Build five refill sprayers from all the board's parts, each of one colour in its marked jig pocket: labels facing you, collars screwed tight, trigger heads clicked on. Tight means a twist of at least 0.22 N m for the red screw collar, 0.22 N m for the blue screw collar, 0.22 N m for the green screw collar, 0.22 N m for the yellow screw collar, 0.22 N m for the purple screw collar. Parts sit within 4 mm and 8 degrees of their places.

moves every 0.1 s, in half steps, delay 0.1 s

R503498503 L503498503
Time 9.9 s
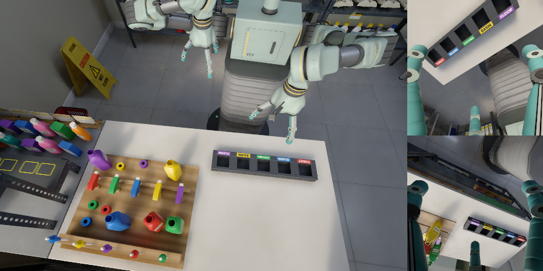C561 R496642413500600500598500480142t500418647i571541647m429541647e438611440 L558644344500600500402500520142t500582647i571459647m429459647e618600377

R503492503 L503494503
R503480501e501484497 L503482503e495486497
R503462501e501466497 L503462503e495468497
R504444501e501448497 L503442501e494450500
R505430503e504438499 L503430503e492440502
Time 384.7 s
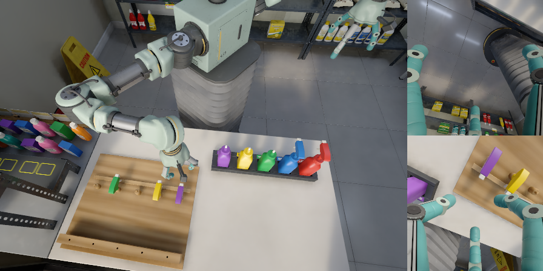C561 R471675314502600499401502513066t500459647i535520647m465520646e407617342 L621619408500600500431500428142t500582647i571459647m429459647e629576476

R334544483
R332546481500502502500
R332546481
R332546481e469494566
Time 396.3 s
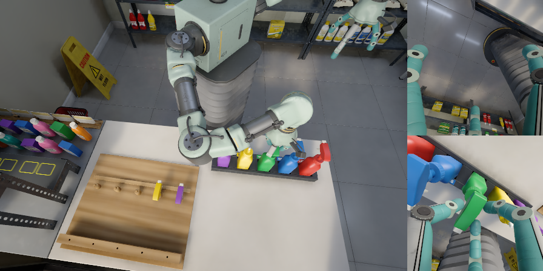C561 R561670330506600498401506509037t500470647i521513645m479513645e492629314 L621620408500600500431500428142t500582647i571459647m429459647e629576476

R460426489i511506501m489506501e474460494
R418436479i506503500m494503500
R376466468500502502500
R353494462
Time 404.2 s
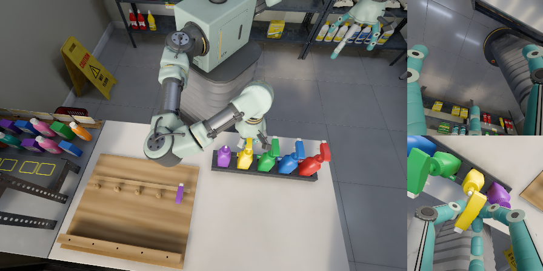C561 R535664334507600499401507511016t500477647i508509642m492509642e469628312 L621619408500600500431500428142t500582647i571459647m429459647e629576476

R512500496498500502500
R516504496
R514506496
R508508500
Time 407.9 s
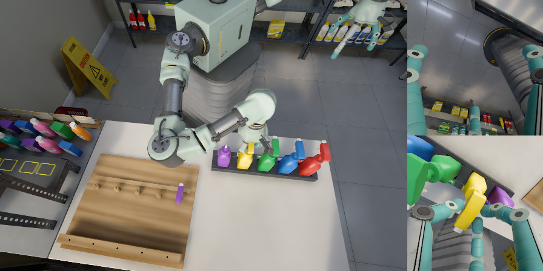C561 R538670333506600498401506510027t500471647i513512642m487512643e471631312 L621620408500600500431500428142t500582647i571459647m429459647e629576476

R456426477500502500500i515506503m484506503
R415442457500502502500i508503501
R375476434
R355506424502502504500i502501500m498501500
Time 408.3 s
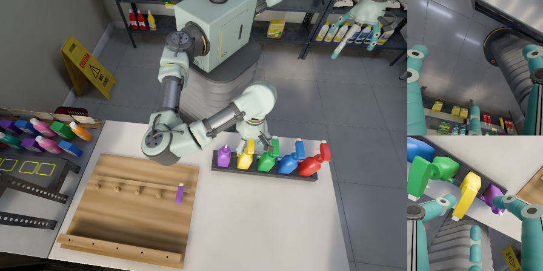C561 R533660330506600498401506511062t500459647i533519646m467520647e466624312 L622620408500600500431500428142t500582647i571459647m429459647e629576476

R347532420502502504500
R349548420502502504500i501500500
R353564422502502504500
R359574424500502504500
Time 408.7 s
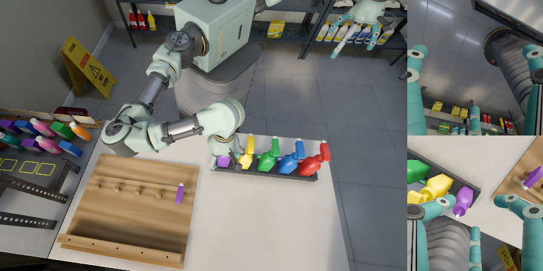C561 R509663317504600499401504512065t500459647i535520646m465520647e439623319 L621619408500600500431500428142t500582647i571459647m429459647e629576476

R363584428500502504500
R367590430500502504500
R375594434500502504500
R387594440500502504500
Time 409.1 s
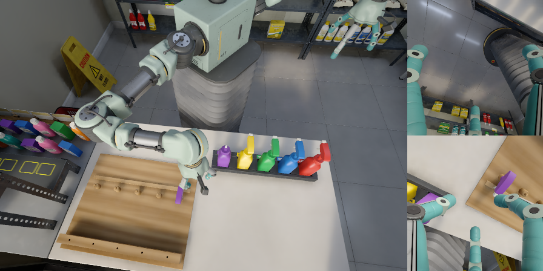C561 R487677304502600500401502513065t500459647i535520646m465520647e420622330 L621619408500600500431500428142t500582647i571459647m429459647e629576476

R417588457
R446578475
R476552490
hold
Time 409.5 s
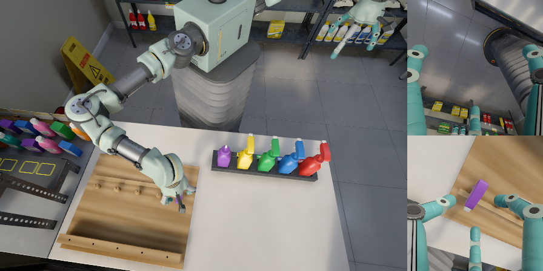C561 R471692296500600501401500514065t500459647i535520646m465520647e414620335 L621619408500600500431500428142t500582647i571459647m429459647e629576476

R498506502
hold
hold
hold
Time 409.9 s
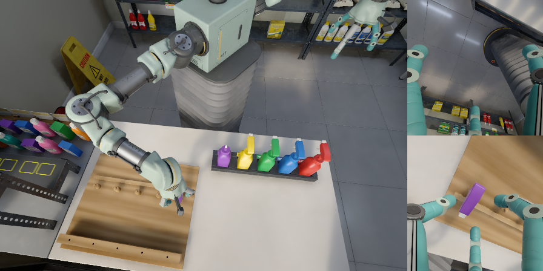C561 R470696295500600500401500514065t500459647i535520646m465520647e414620335 L621620408500600500431500428142t500582647i571459647m429459647e629576476

R500514502t500508500i493496500m507496500
R502530500500502500500t500512500i490494500m510494500
R502544502t500512500i490494500m510494500
R500544502t500512500i490494500m511494500
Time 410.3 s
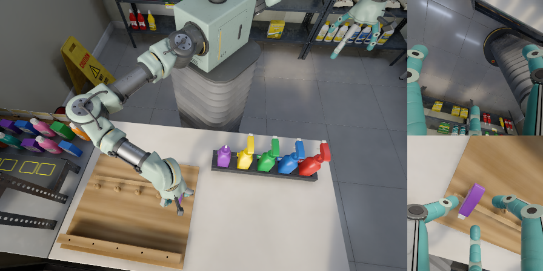C561 R470698295500600500401500514054t500466647i530517646m470518647e414621335 L621619408500600500431500428142t500582647i571459647m429459647e629576476

R500536502t500512500i490494500m511494500
R500524502t500502499i498499499m502498499
R500514504t500507497i491495496m509495496
Rt500513494i485490492m514490492
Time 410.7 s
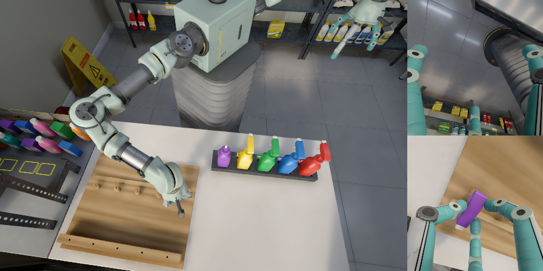C561 R470704295500600500401500515031t500477647i520512647m481512647e415622334 L621620408500600500431500428142t500582647i571459647m429459647e629576476

Rt500518492i481488489m519488489
Ri485488491m515489491
Rt500518492i490489494m511489493
R498500502t500517492i493489495m508488494
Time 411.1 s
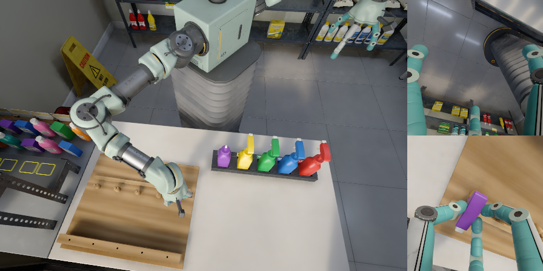C561 R470705295500600500401500515020t500478646i512510643m489511643e416622334 L621619408500600500431500428142t500582647i571459647m429459647e629576476

Rt500517493i493488495m507487495
hold
Ri494487495
Rt500517492i494486495m506486494
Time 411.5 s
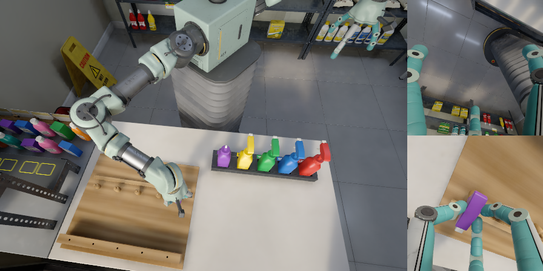C561 R470705295500600500401500515020t500478646i512510643m488510644e415622334 L621619408500600500431500428142t500582647i571459647m429459647e629576476

hold
hold
R500470504t500518492i495486495m505486495
R504436506
R518396520i496486495m504486495
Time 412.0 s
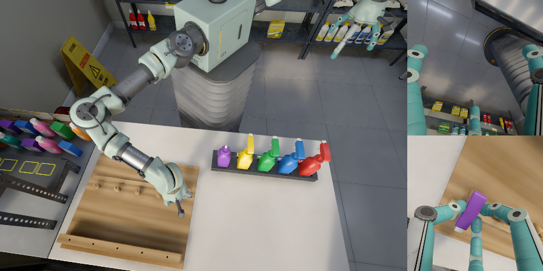C561 R470705295500600500401500515020t500477646i512509644m488509644e415622334 L621620408500600500431500428142t500582647i571459647m429459647e629576476

R537376541498500498500
R561374563
R579382581500498496500t500520491i498486495m503486495
R593396593500498496500
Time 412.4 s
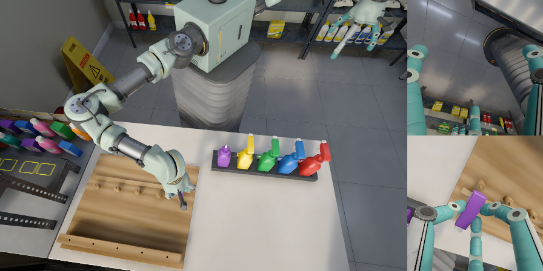C561 R475688300501600500401501515020t500477646i512509644m488509644e413619335 L621619408500600500431500428142t500582647i571459647m429459647e629576476

R600408602500496494500
R606424606i499486495m502486495
R608436610500498494500
R606448610500498494500e607518434
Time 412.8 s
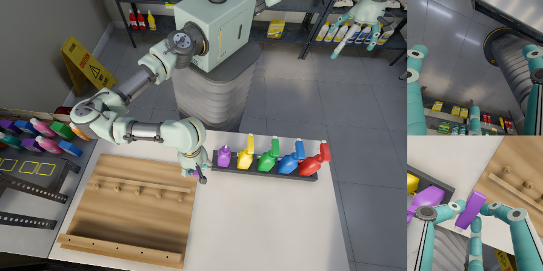C561 R491672315504600499401504513020t500476646i512509644m488509644e420621330 L621619408500600500431500428142t500582647i571459647m429459647e629576476

R600458606500498494500
R585470589
R567480571500498496500
R541488545
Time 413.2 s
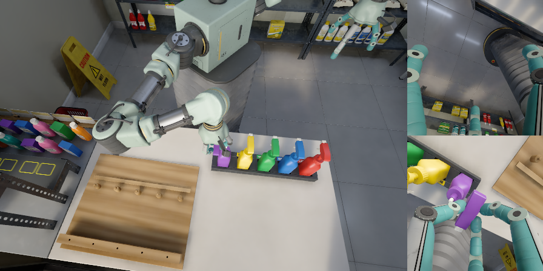C561 R508665332507600498401507512020t500476646i513508644m488509644e437624320 L621620408500600500431500428142t500582647i571459647m429459647e629576476

hold
hold
R498498504502500500500t500521490i499486496m501486496
R498498502
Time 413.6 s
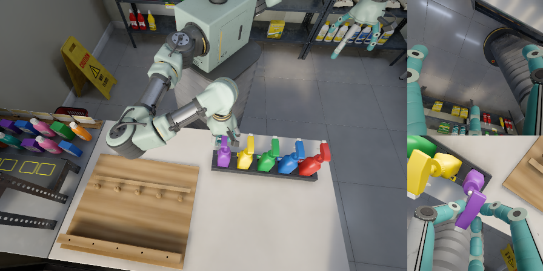C561 R513664337508600498401508512020t500476646i513508644m488509644e444625317 L621620408500600500431500428142t500582647i571459647m429459647e629576476

hold
hold
R510498500500500502500
R516498496500500504500
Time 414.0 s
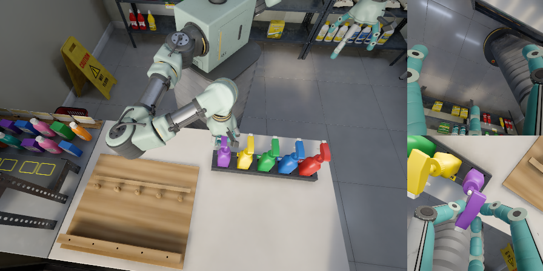C561 R513664337508600499401508512020t500476646i513508644m488509644e444625317 L621619408500600500431500428142t500582647i571459647m429459647e629576476

R520500496500500506500
R516504496
R510508498
R504510500
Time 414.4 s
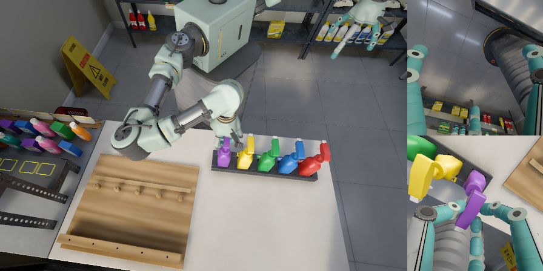C561 R516664336505600500401505512020t500476646i513508644m488509644e448625316 L621620408500600500431500428142t500582647i571459647m429459647e629576476

R500512502
R498510504
hold
R500502502
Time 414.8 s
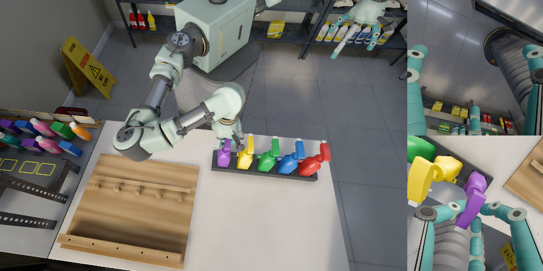C561 R516667336505600500401505512020t500476646i513508644m488509644e449626316 L621619408500600500431500428142t500582647i571459647m429459647e629576476

hold
R500498502
hold
hold
R498506502
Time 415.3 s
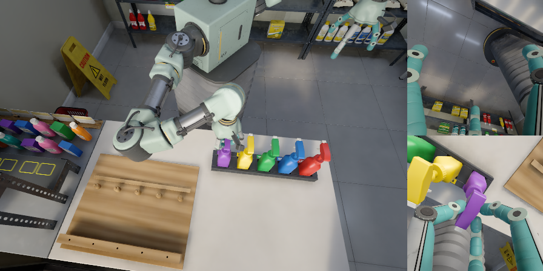C561 R516667335505600499401505512020t500476646i513508644m488509644e449626316 L621620408500600500431500428142t500582647i571459647m429459647e629576476

R498514502
R498520502
R500524504
hold
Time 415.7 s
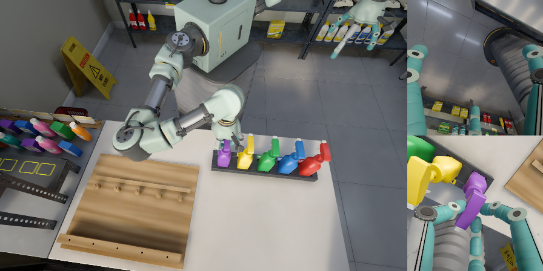C561 R516669335505600499401505512020t500477646i513508644m488509644e448627316 L621619408500600500431500428142t500582647i571459647m429459647e629576476

R500516502
R500504502
R498498502
hold
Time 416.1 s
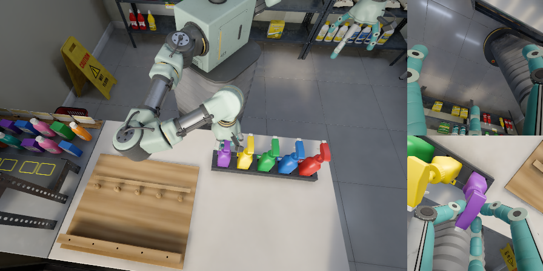C561 R516670336505600499401505512020t500477646i513509644m488509644e448628316 L621620408500600500431500428142t500582647i571459647m429459647e629576476

R498498502
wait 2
Rt500511495i498495498m502495498
R500496502t500500499i499500500m501500500
R500496502t500498500i501501500m499501500
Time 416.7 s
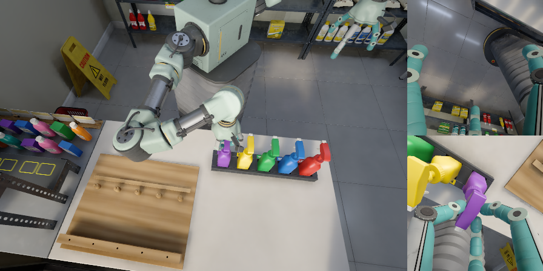C561 R516669336505600499401505512020t500476646i513509644m488509644e448627316 L621619408500600500431500428142t500582647i571459647m429459647e629576476

Rt500497500i503501500m497501500
Rt500497500i504501500m496501500
R500492504t500493500i511505501m488505501
R498468504t500485500i518509502m481509502
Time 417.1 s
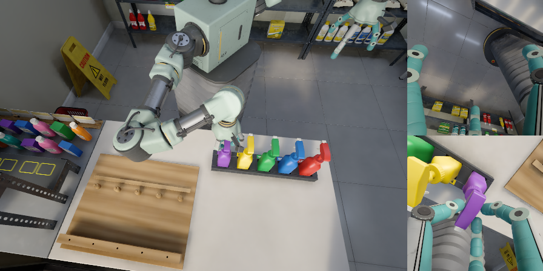C561 R516669335505600499401505512026t500473646i515510644m486511644e448627316 L621620408500600500431500428142t500582647i571459647m429459647e629576476

R496438502t500486500i519510502m480510502
R482410496i514507502
R462398487i508504501
R430408475
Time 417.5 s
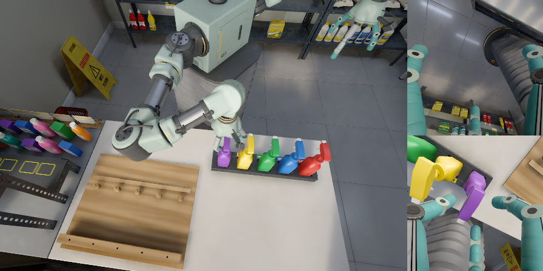C561 R515662335505600499401505512064t500458646i533520646m466520646e449624316 L621619408500600500431500428142t500582647i571459647m429459647e629576476

R405430465
R389452458m499500500
R385466458
R399474462
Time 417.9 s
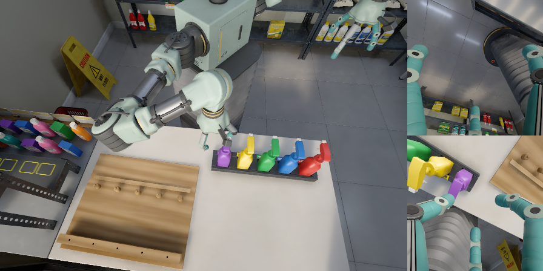C561 R503649330505600499401505512069t500457646i536521647m464521646e435617321 L621620408500600500431500428142t500582647i571459647m429459647e629576476

R418480471
R450486483
hold
hold
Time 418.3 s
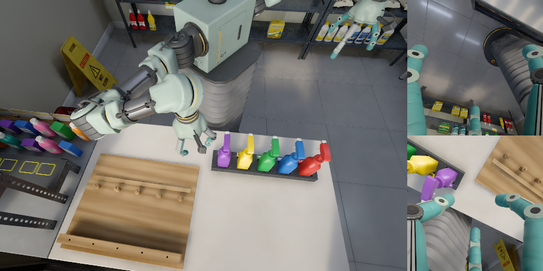C561 R488646324505600500401505512069t500457646i537521647m463521646e421617329 L621619408500600500431500428142t500582647i571459647m429459647e629576476

hold
hold
hold
hold
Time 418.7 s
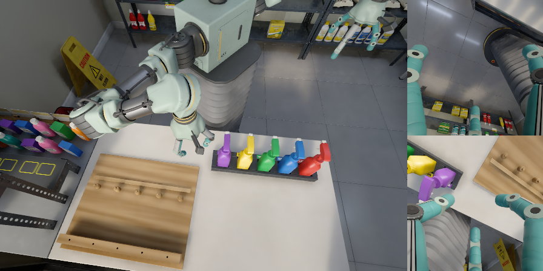C561 R487646324505600500401505512069t500457646i537521647m463521646e421617329 L621620408500600500431500428142t500582647i571459647m429459647e629576476

hold
hold
hold
hold
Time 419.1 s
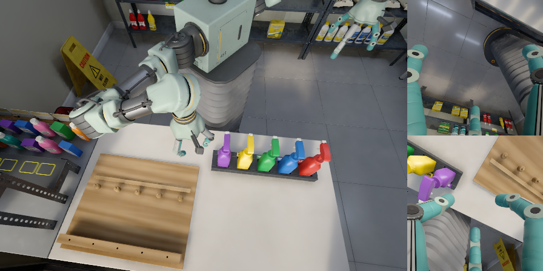C561 R487646324505600499401505512069t500457646i537521647m463521646e421617329 L621619408500600500431500428142t500582647i571459647m429459647e629576476

hold
hold
hold
hold
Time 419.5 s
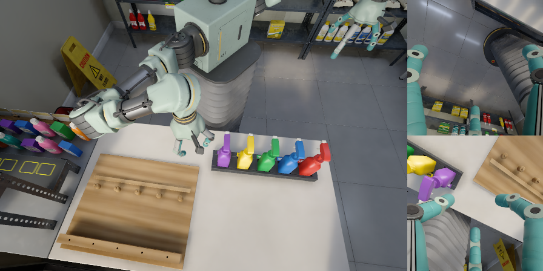C561 R487646324505600499401505512069t500457646i537521647m463521646e421617329 L621619408500600500431500428142t500582647i571459647m429459647e629576476

hold
hold
hold
hold
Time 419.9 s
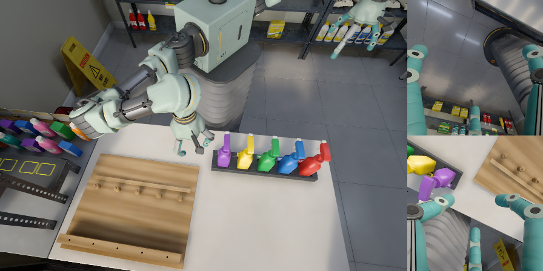C561 R487646324505600499401505512069t500457646i537521647m463521646e421617329 L621619408500600500431500428142t500582647i571459647m429459647e629576476

done
